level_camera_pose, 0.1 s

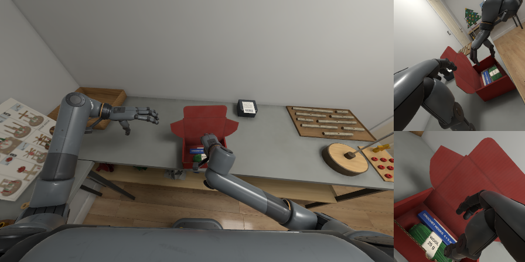R 47 555 329, 3 98 22, -21 -21 95, 66, tips 17 6 123, 27 88 125, 6 88 124, -16 88 121. L -243 454 379, 35 93 8, -91 35 -21, 96, tips 17 31 112, 31 -122 113, 6 -124 114, -20 -124 110. Base. Head 1 52. Camera 1469, 0 78 62, 100 0 0
R512639332503598522479479595066t500500500i500500500m500500500r500500500 L439614345535593508409535479096t500500500i500500500m500500500r500500500 B500500500 E500500

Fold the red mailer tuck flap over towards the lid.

R512637332500592540469462587076t500493500i501507500m500507500r499507500 L448610356540591507410541487096t500486508i500507503m500505501r501506505
